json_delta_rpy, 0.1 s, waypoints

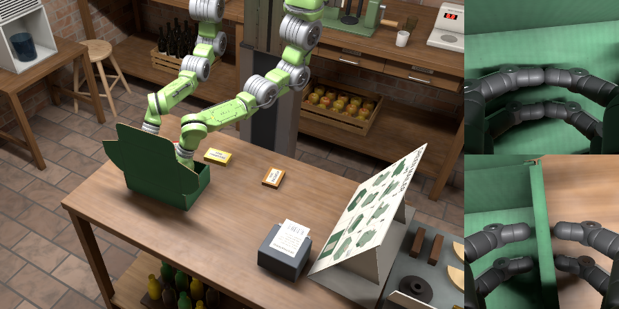R 673 -111 30, 62 0 -78, 0 -100 0, 19, tips 18 -17 130, 18 19 130, -18 20 130, -18 -16 129. L 653 22 7, 33 -21 -92, -8 -98 20, 0, tips 19 8 130, 18 -5 130, -18 -4 128, -18 8 130. Base. Camera 1394 731 1071, -63 -39 -67, -53 85 -1

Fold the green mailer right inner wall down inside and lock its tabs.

{"right": {"position": {"x": 0.7, "y": -0.2, "z": 6.0}, "rotation": {"roll": -0.2, "pitch": 1.5, "yaw": 0.0}, "grip": 0.20, "thumb": {"thumb_x": 0.0, "thumb_y": -3.2, "thumb_z": 0.8}, "index": {"index_x": 0.0, "index_y": 1.5, "index_z": 0.2}, "middle": {"middle_x": 0.0, "middle_y": 0.4, "middle_z": 0.1}, "ring": {"ring_x": 0.0, "ring_y": -4.1, "ring_z": 0.8}}, "left": {"position": {"x": -1.8, "y": 0.3, "z": -12.2}, "rotation": {"roll": -0.5, "pitch": 0.2, "yaw": -0.1}, "thumb": {"thumb_x": 0.0, "thumb_y": -1.2, "thumb_z": -0.8}, "index": {"index_x": 0.0, "index_y": 3.2, "index_z": -0.7}, "middle": {"middle_x": 0.0, "middle_y": -0.8, "middle_z": 1.5}, "ring": {"ring_x": 0.0, "ring_y": -2.9, "ring_z": -1.0}}, "base": {"forward": 0.1, "left": 0.3, "turn_left": 0.0}}
